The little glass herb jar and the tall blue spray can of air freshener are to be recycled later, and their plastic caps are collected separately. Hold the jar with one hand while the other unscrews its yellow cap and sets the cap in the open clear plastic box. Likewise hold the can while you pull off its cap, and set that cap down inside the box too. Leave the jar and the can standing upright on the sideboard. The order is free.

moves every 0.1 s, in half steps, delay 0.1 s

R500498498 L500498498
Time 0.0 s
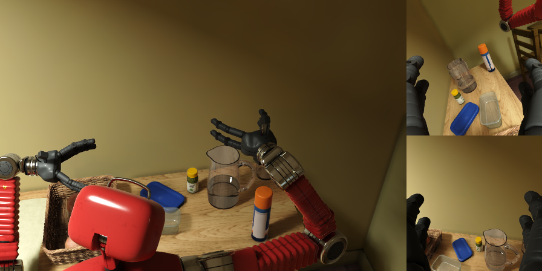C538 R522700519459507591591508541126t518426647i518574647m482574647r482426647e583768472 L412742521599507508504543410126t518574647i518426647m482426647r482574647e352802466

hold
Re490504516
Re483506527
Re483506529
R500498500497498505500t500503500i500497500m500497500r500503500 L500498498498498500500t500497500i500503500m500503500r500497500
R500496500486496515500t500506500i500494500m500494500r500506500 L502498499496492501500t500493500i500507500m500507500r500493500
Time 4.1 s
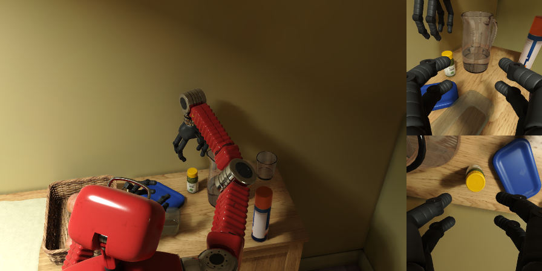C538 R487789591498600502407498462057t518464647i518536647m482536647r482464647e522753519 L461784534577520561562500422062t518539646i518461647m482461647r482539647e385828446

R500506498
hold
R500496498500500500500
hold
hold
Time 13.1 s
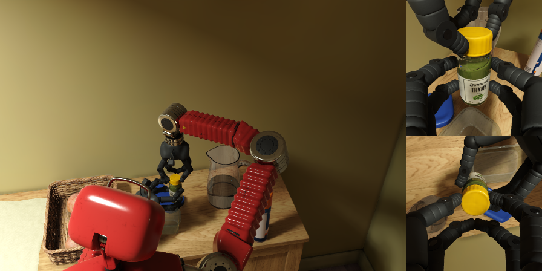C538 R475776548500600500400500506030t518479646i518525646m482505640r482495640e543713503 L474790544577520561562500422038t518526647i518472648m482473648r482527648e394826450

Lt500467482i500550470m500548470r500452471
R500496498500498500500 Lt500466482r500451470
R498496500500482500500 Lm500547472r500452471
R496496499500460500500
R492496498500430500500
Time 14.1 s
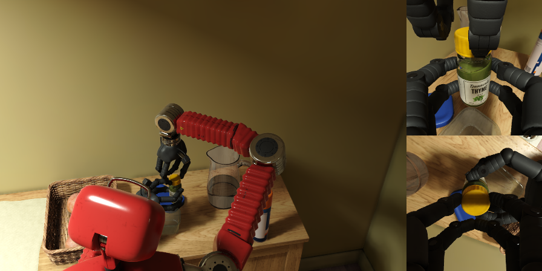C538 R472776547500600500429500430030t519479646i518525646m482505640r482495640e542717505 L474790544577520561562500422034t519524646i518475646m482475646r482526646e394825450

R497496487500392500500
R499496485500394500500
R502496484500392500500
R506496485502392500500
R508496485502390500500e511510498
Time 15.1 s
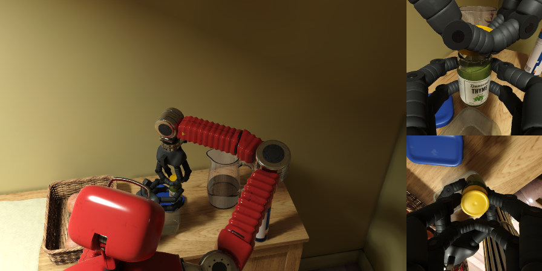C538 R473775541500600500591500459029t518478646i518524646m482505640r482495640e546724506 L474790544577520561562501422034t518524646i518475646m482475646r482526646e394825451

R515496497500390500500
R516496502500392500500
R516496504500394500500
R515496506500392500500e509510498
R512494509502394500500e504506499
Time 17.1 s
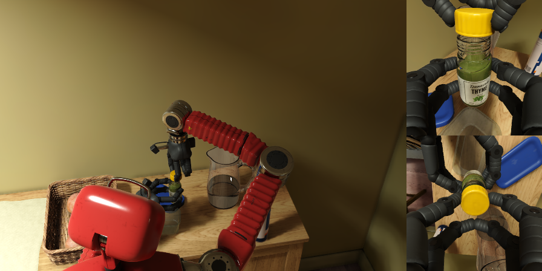C538 R478770546500600500469500595030t519479646i518524646m482505640r482495640e548730507 L474790544577520561562500422033t518524645i518475646m482475646r482526646e394826450

R501484496500504500500 Le442484527
Le428476536
Le432470535
L500494498500500500500e434466535
Le438462534
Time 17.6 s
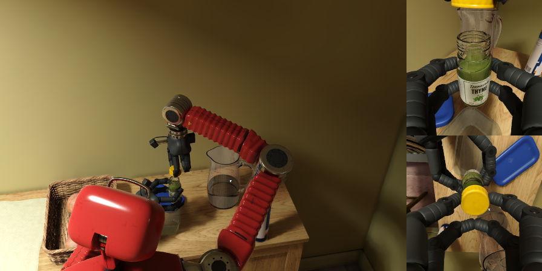C538 R478766546499600501472499596030t519479646i518524646m482505640r482495640e547728507 L474790544577520561562500422033t518524645i518475646m482475646r482526646e381821456

Le443460533
R500496502501514502500 L503500495501502502500e455464526
R498490508503538505500 L506504491506504510500e473476516
R493498511502558509500 L514510483509504513500e494492507
R484520506500564510500 L526518476511504513500e509504498
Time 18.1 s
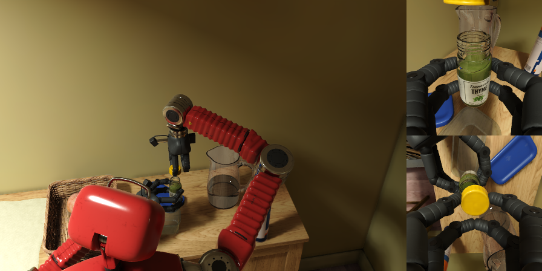C538 R478766547498600502484498599030t519479646i518524646m482505640r482495640e548728506 L474791543577521561562503421033t518524645i518475646m482475646r482526646e369812464

R477542501497562512500 L542526471510504511500e524514494
R470550495493562511500 L557532470506504510500e539518491
R466554488491564512500 L572540474504504507500e556520491
R461554482491562512500 L584540483503504503500e568518492
R462558480489564512500i501449467 L591544491500504500500
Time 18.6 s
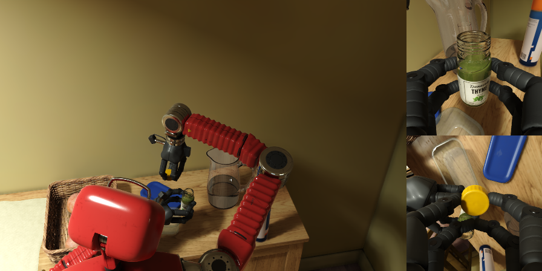C538 R471776547490599501540503591030t519479646i518524646m482505640r482495640e548732507 L486799537576524560558514420033t518524645i518475646m482475646r482526646e376816462

R460556478487562513500 L592540502497502497500
R462554477487562513500 L586538511495500495500
R464552477487560513500e506518501 L581534513494500492500
R468550478485562513500 L568534516492500490500
R474546481482560514500 L548532516489500487500e538486505
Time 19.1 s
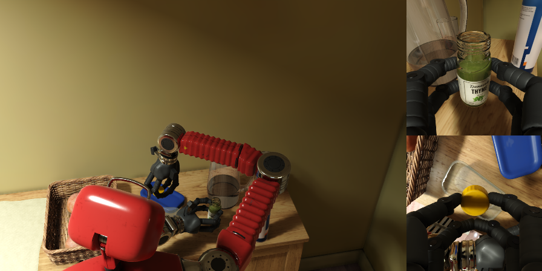C538 R461791542479598498582519555030t519479646i518524646m482505640r482495640e548738509 L509810538578523558557510418033t518524645i518475646m482475646r482526646e396817461

R479546485482556514500 L530532511489500487500e519486507
R486542490483552512500 L513530505494500490500e506496501
R492536492486542509500 L504528501e501506496
R495520495490528506500 L499518498e499504496
R499508498495514503500 L499506498
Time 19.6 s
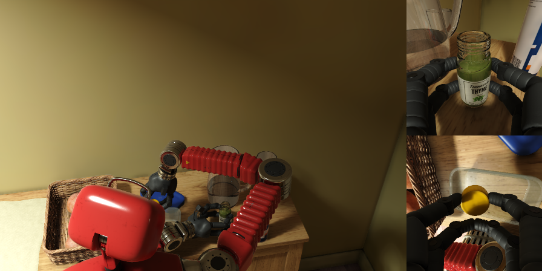C538 R455803538467594497594533508030t519479646i518524646m482505640r482495640e550744508 L517819541580520556557500418033t518524645i518475646m482475646r482526646e402816462

L499500498
hold
R500498498500500500500
hold
hold
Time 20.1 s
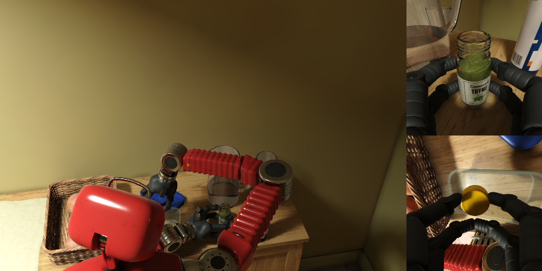C538 R455805538466594496594534501030t519479646i518524646m482505640r482495640e550744508 L517820541580520556557500418033t518524645i518475646m482475646r482526646e402816462

hold
R498516500 Lt500483494i500527490m500526490r500472489
R494538499 Lt500499500i500501500m500501500r500499500
R493556496 Lt500501500i500500501m500500501r500501500
R495560497 Li500499500m500499500
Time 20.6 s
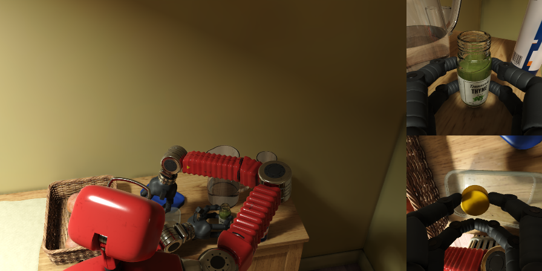C538 R454809538466594496594534501030t519479646i518524646m482505640r482495640e550746508 L517820541580520556557500418035t518525646i518474646m482474646r482526646e402816462

R496556499 Lt500500499
R496546499 Li500500499r500500499
R497532497 Lt500504500i500496500m500496500r500504500
R499520498 Lt500508501i500493500m500492500r500508500
R499510498 Lt500509501m500492500
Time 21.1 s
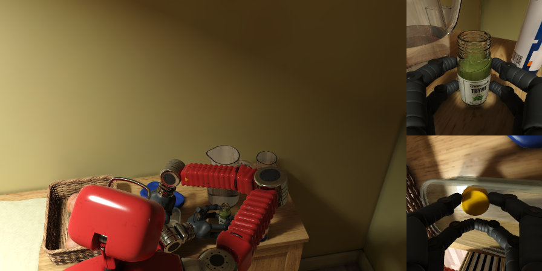C538 R453823538466594496594534501030t519479646i518524646m482505640r482495640e548753509 L516820541580520556557500418041t518528645i518471646m482472646r482529646e402816462

R498504500t500528487i501458478m500477486r500523486 Lt500505501i500496500m500495500r500504500
Rt500510497i500484495m500492496r500508496 Lr500501500
R500498498t500499500i500500501m500499500r500501500
Rm500501500r500499500 Lt500499500
Ri500501500
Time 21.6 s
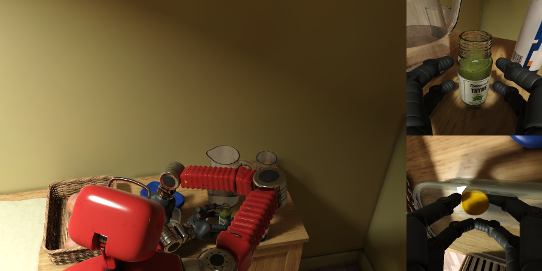C538 R453825538466594496594534501032t519477647i518525647m482506641r482494641e548753510 L516820541580520556557500418054t518535647i518465646m482465646r482535646e402816462

Rt500500499m500500499r500500499
Rt500498499i500502499m500502499r500498499
Rt500494499i500506499m500511502r500489502
Rt500491500i500508499m500518504r500482504
Rt500494501i500506500m500519505r500481505
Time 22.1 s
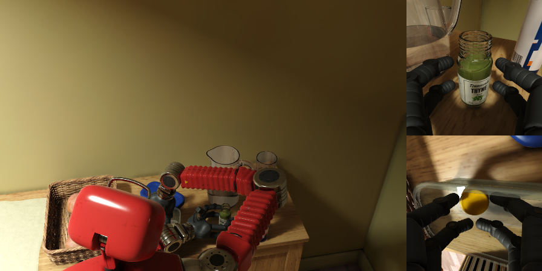C538 R453825538466594496594534501041t519472646i518529646m482512641r482488641e548753510 L516820541580520556557500418053t518535647i518465646m482465646r482535646e402816462

Rt500498501i500505501m500514504r500486504
Rt500501501i500504501m500508503r500492503
Ri500504501m500504501r500496501
Rt500501500i500505501
Rm500502500r500498500
hold
Ri500505501
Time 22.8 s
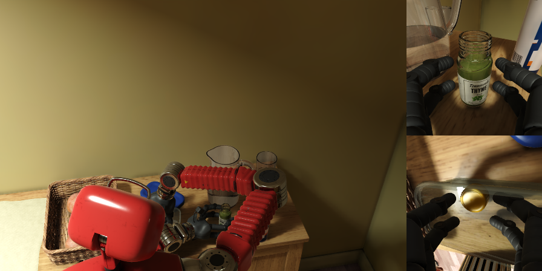C538 R453824538466594497594534501047t519469647i518532646m482531646r482470646e548753510 L516820541580520556557500418053t518535647i518465646m482465646r482535646e402816462

R500498498
R502486499i500506501
R504468499
R504440499i500501500
R507416498502500500500t500497500m500503500r500497500e512460493 L499496498
R513398499508494502500t500494500i500502499m500506500r500494500e517450488 L492488492
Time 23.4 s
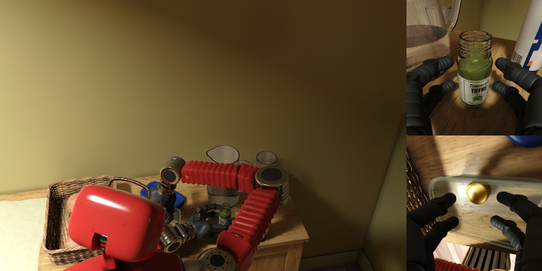C538 R454816538466594497594534501052t519469647i518537647m482531646r482469646e549751509 L516820541580520556557500418053t518535647i518465646m482465646r482535646e402816462

R519386498516488504500t500491500i500506500m500509500r500491500 L483480486
R530390495522482503500t500489500i500509500m500511500r500489500 L467464474
R544394496528480505500t500489500i500510500m500511500r500489500 L451452465t500502500i500498500m500498500r500502500
R561402494530478505500i500506500m500508500r500492500 L436440458499504504500t500506500i500495500m500495500r500505500
R574410493528476505500 L427436453498508510500t500506500i500494500m500494500r500506500
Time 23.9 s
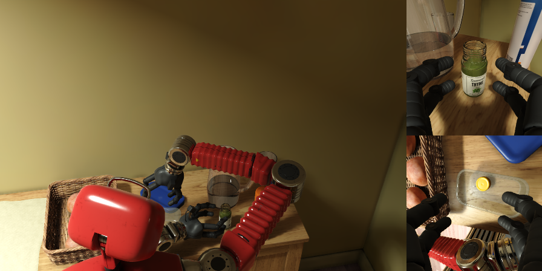C538 R461789538462592509591536520074t519455647i518546647m482543647r482457647e558740503 L508813535580520556557500418055t518535647i518465646m482464646r482536646e395819459

R584420494526476502500t500499500 L422438458498516518500
R592428493526478502500 L418442466498520526500t500502500
R599438491526480504500 L424444475497522530500
R604446488524480504500 L437448481494520532500
R608454489522480501500 L448442487494520534500
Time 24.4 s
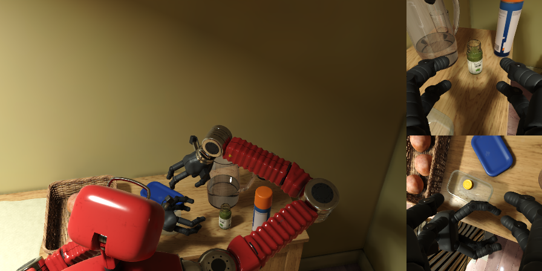C538 R485770537456587523584531545078t519453647i518547647m482546646r482454646e576740484 L488799526582537544544508411065t518541647i518460646m482459646r482541646e371807469

R610460488520480501500 L453434489493518535500
R610470488520482501500 L462430489493516535500
R614474487522482501500 L465422490493516535500
R613484484520482501500 L474420490492514535500
R611492484518482502500e525532415 L476418488492512535500
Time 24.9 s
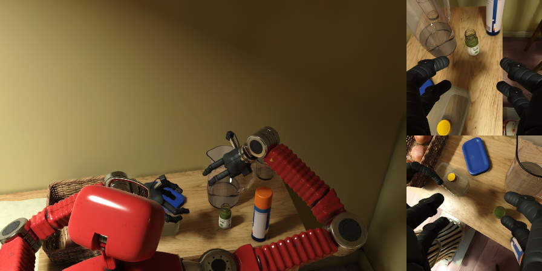C538 R514762534450580532574521564078t519453647i518547647m482546646r482454646e590747460 L477782522571564529527514405066t518541647i518459646m482459646r482541646e363780483

R613500482518480502500e517536420 L480416487491512537500
R614506480520480501500e513536423 L482416488491510537500e525436516
R610518477520480501500e510532426 L487420487489508536500e546396513
R607530474520480503500e504532425 L489426487489506538500
R598548470520482503500e499534430 L490430489489506538500
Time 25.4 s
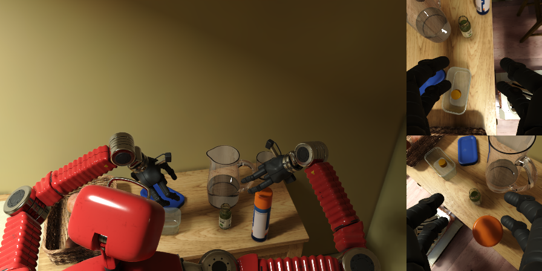C538 R543764529442573536561510579078t519453647i518547647m482546646r482454646e594755439 L471762519549586517514511402066t518541647i518459646m482459646r482541646e372754490

R583558471518482502500 L493440488489504536500
R556560474516484504500 L494446490489504536500e560410490
R532560479511488505500 L496458491489502536500e560412484
R513546489509494504500 L499466494489500536500e561412476
R501528496 L501476496490500535500e564424472
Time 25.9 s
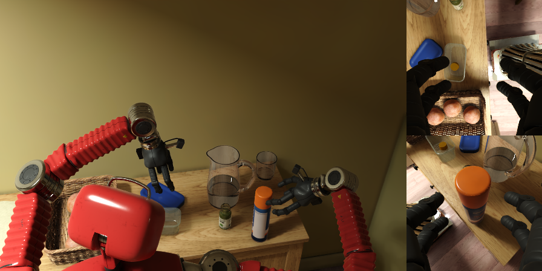C538 R559779523434565537550501587078t519453647i518547647m482546646r482454646e593763424 L469749516519598506508504400066t518541647i518459646m482459646r482541646e386728489

R497510497502498500500 L501486496491500529500e555448476
L500494498495500519500e541470485
L500498500498500510500
hold
hold
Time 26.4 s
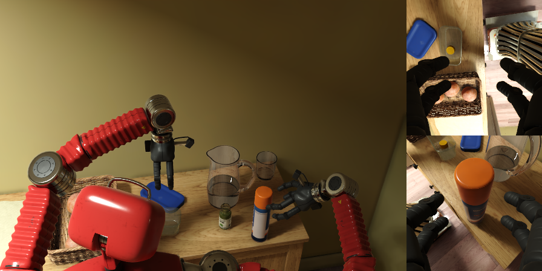C538 R558782523433564537549500587078t519453647i518547647m482546646r482454646e593765422 L468747516500600499507499400066t518541647i518459646m482459646r482541646e398716484

R500498500
hold
hold
hold
R500500500
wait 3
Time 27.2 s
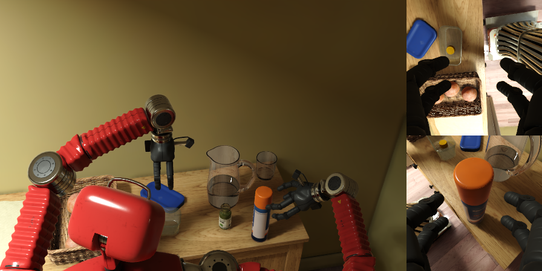C538 R558782523433564537549500587078t519453647i518547647m482546646r482454646e593765422 L468747516500600500507500400066t518541647i518459646m482459646r482541646e398716484

R490514506t500503500i500497500m500498500r500502500
R478532513t500505500i500493500m500493500r500507500
R469544519t500517498i500477497m500476497r500524497
R464546520t500501500i500499500m500499500r500501500
R467540517i500504500
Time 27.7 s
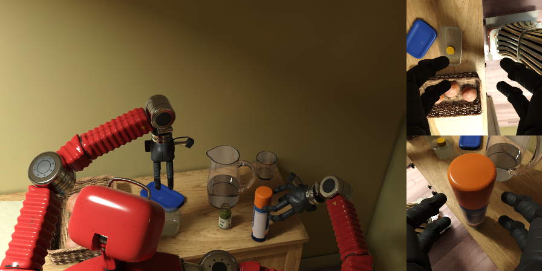C538 R554788526433564537549500587064t519459647i518540647m482539646r482461646e593765423 L468747516500600500507500400066t518541647i518459646m482459646r482541646e398716484

R474534512t500491501i500511501
R484520508t500496500
R491512504t500499500i500502500
R496504501
hold
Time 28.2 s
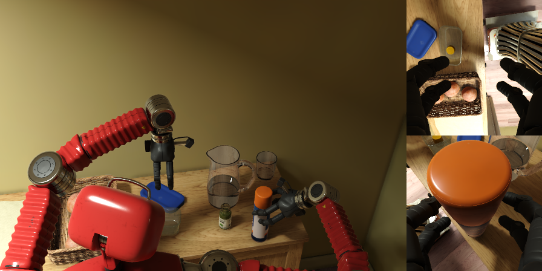C538 R548796529433564537549500587072t519456647i518544647m482543646r482457646e594764426 L468747516500600500507500400066t518541647i518459646m482459646r482541646e398716484

hold
Rt500502500i500498500m500498500r500502500
Rt500505500i500495500m500495500r500505500
Rt500508500i500491500m500491500r500509500
Rt500510500i500489500m500489500r500511500
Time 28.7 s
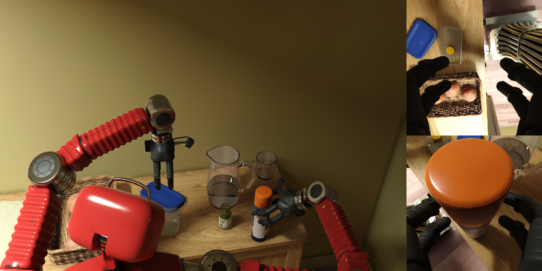C538 R548796529433564537549500587068t519458647i518542647m482542646r482458646e594764426 L468747516500600500507500400066t518541647i518459646m482459646r482541646e398716484

Rt500511500i500488500m500488500r500512500
Rt500501500i500498500m500498500r500502500
Rt500513497i500481495m500481495r500520495
Rt500527490i500461484m500462484r500538484
Rt500537484i500450474m500450474r500550474
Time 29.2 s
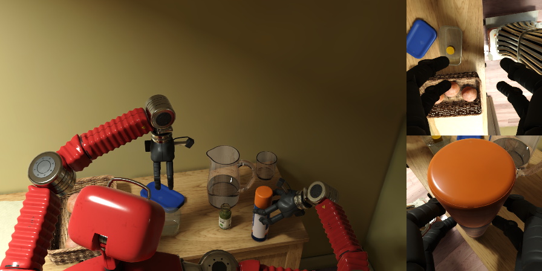C538 R548796529433564537549500587049t519468647i518532647m482532646r482468646e594764426 L468747516500600500507500400066t518541647i518459646m482459646r482541646e398716484

Rt500535485m500452475r500549475
Rr500548476
hold
hold
R500488498
R499476498500498500500
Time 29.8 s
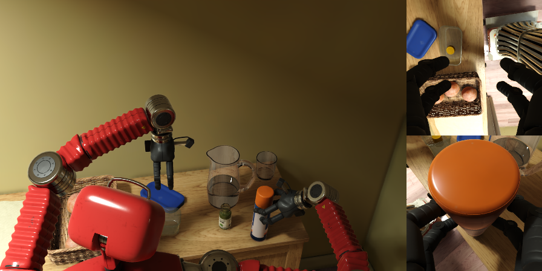C538 R548796529433564537549500587046t519470645i518532646m482531646r482469645e594764426 L468747516500600500507500400066t518541647i518459646m482459646r482541646e398716484

R492460498500490500500
R480452497499478498500
R454450495497470497500
R429454489497466497500
R407460484499468498500
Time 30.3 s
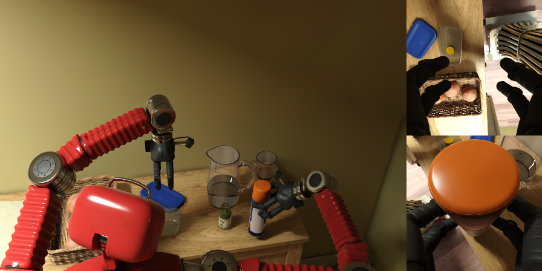C538 R544788529430566527537501593046t519470645i518532646m482531646r482469645e594761432 L469747516500600500507500400066t518541647i518459646m482459646r482541646e398716484

R401470482499472498500e499484547
R399474482498476500500e496486549
R399478482498478500500e494486552
R396482481500480500500e493478554
R398488481500482500500
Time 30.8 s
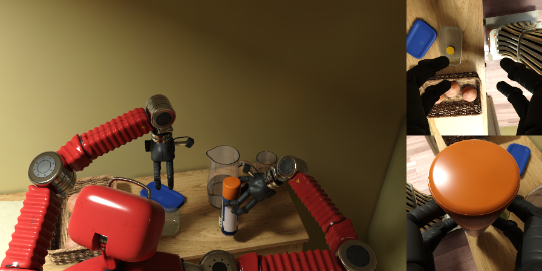C538 R518781524427568508513502599046t519470645i518532646m482531646r482469645e593756445 L469747516500600500507500400066t518541647i518459646m482459646r482541646e398716484

R397492483500482500500
R395494483500482502500
R395494483500482502500
R397494483501484502500
R402496487501484502500
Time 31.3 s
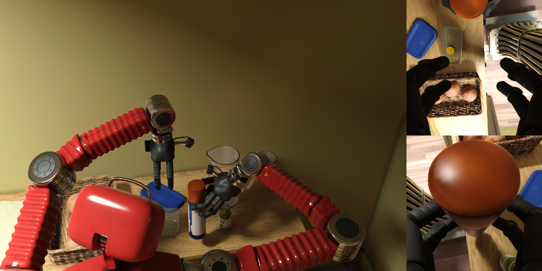C538 R491780519427568495496503600046t519470645i518532646m482531646r482469645e589749462 L468747516500600500507500400066t518541647i518459646m482459646r482541646e398716484

R409496486501484502500
R431496489503486505500e469476552
R452496493503490505500
R478498497503494505500
R494500499501498502500
